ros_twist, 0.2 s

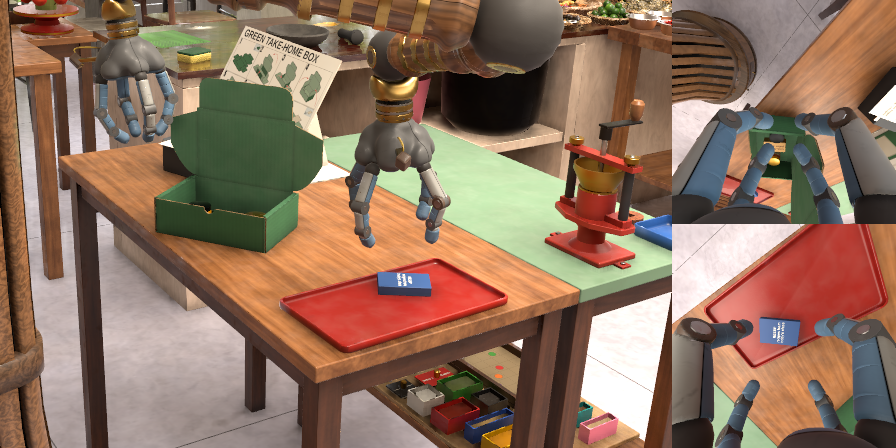R 571 -264 120, 6 -5 -100, -3 100 -5, 121, tips 0 -71 179, 70 0 179, 0 70 179, -70 0 179. L 476 300 167, 6 -16 -98, 29 95 -14, 50, tips 0 35 179, 35 0 179, 0 -35 179, -34 0 179. Base. Camera -630 -1225 724, 69 63 -37, 68 -73 4

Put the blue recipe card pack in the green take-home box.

right_twist: {linear: {x: 0.025, y: -0.076, z: 0.002}, angular: {x: -0.04, y: -0.02, z: -0.25}}
right_gripper: {position: 0.122}
right_thumb: {thumb_x: 0.000, thumb_y: 0.000, thumb_z: 0.000}
right_index: {index_x: 0.000, index_y: 0.000, index_z: 0.000}
right_middle: {middle_x: 0.000, middle_y: 0.000, middle_z: 0.000}
right_ring: {ring_x: 0.000, ring_y: 0.000, ring_z: 0.000}
left_twist: {linear: {x: 0.000, y: -0.002, z: 0.001}, angular: {x: 0.00, y: 0.00, z: 0.00}}
left_gripper: {position: 0.050}
left_thumb: {thumb_x: 0.000, thumb_y: 0.000, thumb_z: 0.000}
left_index: {index_x: 0.000, index_y: 0.000, index_z: 0.000}
left_middle: {middle_x: 0.000, middle_y: 0.000, middle_z: 0.000}
left_ring: {ring_x: 0.000, ring_y: 0.000, ring_z: 0.000}
cmd_vel: {linear: {x: 0.000, y: 0.000}, angular: {z: 0.00}}
